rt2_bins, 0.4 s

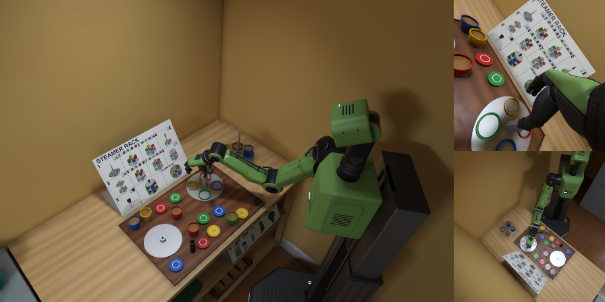R 594 -290 131, -3 -18 -98, 99 -17 0, 63, tips 15 7 125, 24 85 125, 6 86 125, -10 40 66. Base. Camera 331 714 1259, 9 -72 -69, -98 -17 4

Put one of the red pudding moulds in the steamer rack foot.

0 128 128 128 128 127 129 86 128 128 128 128 128 128 128 128 128 128 128 128 128 128 159
